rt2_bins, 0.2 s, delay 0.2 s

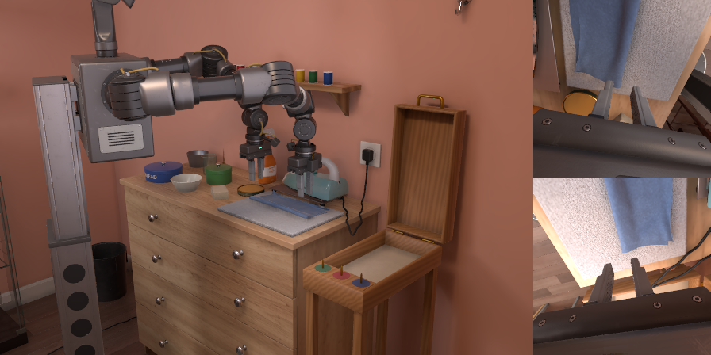R 603 -173 969, 0 0 -100, 94 33 0, 27. L 524 53 970, 0 0 -100, -94 -33 0, 27. Base. Camera -139 -1675 1519, 36 89 -29, 92 -38 -2

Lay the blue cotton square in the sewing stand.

0 129 133 109 128 128 130 192 128 135 109 128 128 130 192 128 128 128
